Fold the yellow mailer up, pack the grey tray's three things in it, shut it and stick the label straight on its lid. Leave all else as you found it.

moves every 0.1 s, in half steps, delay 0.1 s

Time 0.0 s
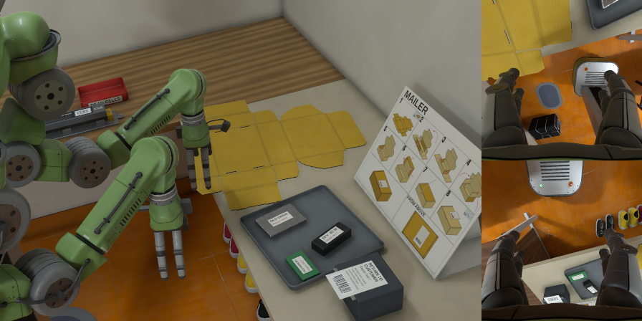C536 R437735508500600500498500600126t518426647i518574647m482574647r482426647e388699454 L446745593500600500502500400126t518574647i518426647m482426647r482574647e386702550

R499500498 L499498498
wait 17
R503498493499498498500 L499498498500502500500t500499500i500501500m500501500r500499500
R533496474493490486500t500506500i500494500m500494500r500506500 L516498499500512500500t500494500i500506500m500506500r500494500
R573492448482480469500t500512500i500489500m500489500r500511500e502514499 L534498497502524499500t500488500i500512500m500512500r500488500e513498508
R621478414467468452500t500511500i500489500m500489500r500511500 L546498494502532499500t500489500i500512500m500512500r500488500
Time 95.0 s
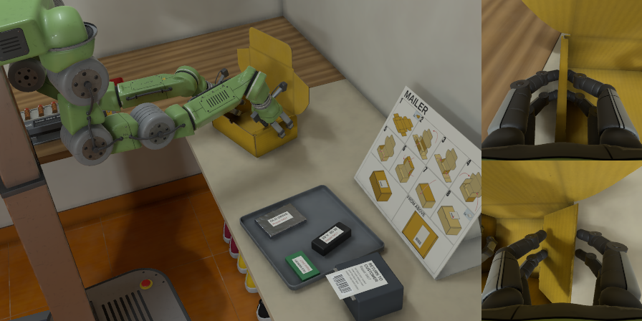C536 R499763664533585542564513424041t519472646i518528645m482527646r482470646e415711593 L468770710558568545561500421003t519511643i518492643m482491643r482510643e357721665

R512518507498514468500t500506499i500492499m500492499r500509498
R510516505502508475500t500507499i500491499m500491499r500510498
R511512502507504481500t500507499i500491498m500491498r500511498
R509510499507502486500t500507499i500490498m500490498r500511498
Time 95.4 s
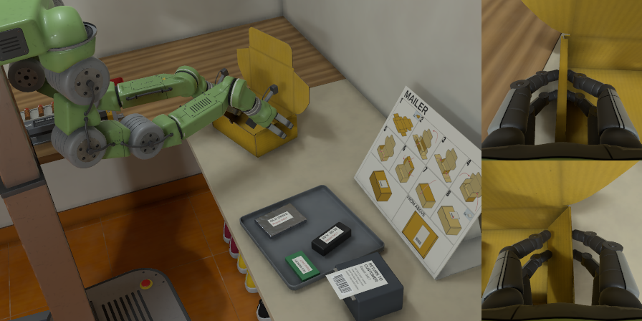C536 R502766665553575539559500419025t519479645i518520645m482520645r482477645e409717591 L468770710558568545561500421003t519511643i518492643m482491643r482510643e357721665

R509510499507500488500t500506498i500490497m500490497r500512497
R509510499506500491500t500505498i500490497m500490497r500513497
R508508497505500492500t500504499i500490497m500490497r500514497
R507508496505500492500t500503499i500490496m500490497r500516496
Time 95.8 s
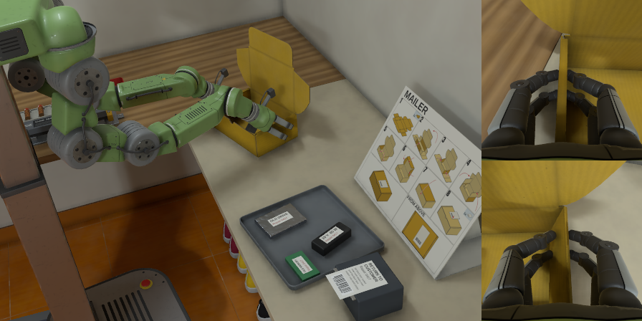C536 R503766664559569542559499419013t519486643i518515644m482515643r482478644e407719589 L468770710557568545562501421003t519511643i518491643m482491643r482510643e357721665

R507508496506502494500t500503499i500490496m500490497r500517495
R509506496504502495500t500504498i500490495m500490496r500518494
R511506502502504496500t500505498i500490496m500490496r500519494
R513506506502506496500t500506497m500490496r500520493
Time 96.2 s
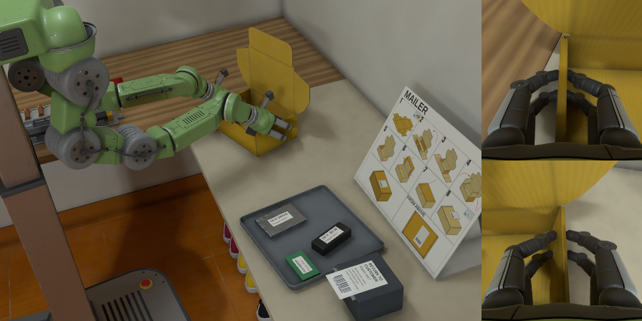C536 R503766664561565544558500419010t519486643i518512643m482513643r482478645e406720588 L468770710557568545562500421003t519511643i518491643m482491643r482510643e357721665

R513506506t500507497i500490496m500489496r500521493
R511506502t500508497i500489495m500488496r500521493
Rt500509496i500488494m500487495r500521492
R510508501t500510496i500487494m500486494r500522492
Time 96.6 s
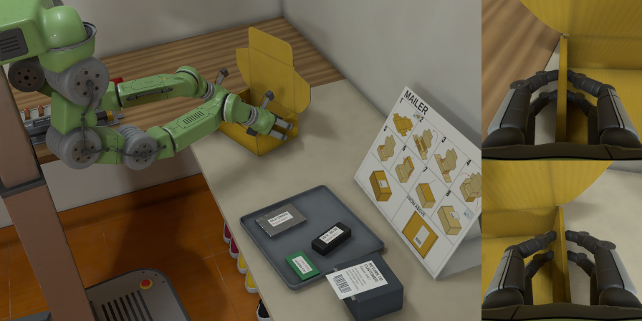C536 R504767664563564543557500418009t519486643i518511643m482512642r482481644e406720588 L468770710557568546562501422003t519510643i518491643m482491643r482510643e358721665

Rt500511495i500486493m500485493r500523491
Ri500485493m500484493r500523491
Rt500512494i500484492m500483493r500524490
Rt500513494i500483492m500482493r500525490
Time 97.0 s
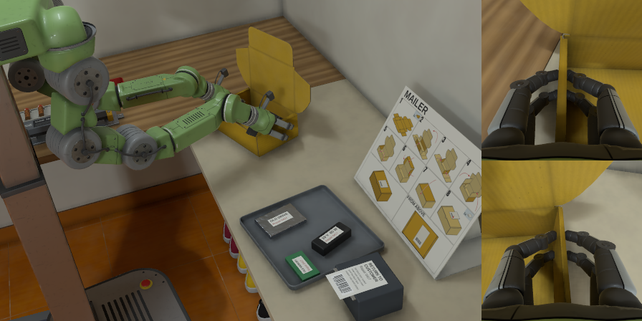C536 R504767664563564544557500418008t519487643i518510642m482511642r482482644e406720588 L468770710557568546562501422003t519510643i518491643m482491643r482510643e358721665

R507506500t500514493i500482491m500481492r500526489
Rm500480491r500526488
Rt500515492i500481489m500479490r500527487
R508506502500498500500t500516492i500479489m500478489r500528486
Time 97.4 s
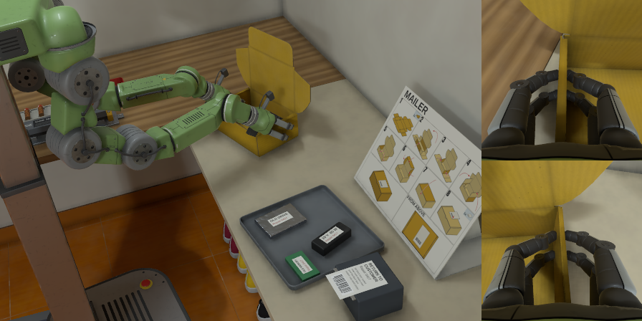C536 R504767664564564543557499418007t518487643i518510642m482511642r482483644e406720588 L468770710557568546562501422003t519510643i518491643m482491643r482510643e358721665

R510508501500494500500
R510514501
R511518502
R511526502
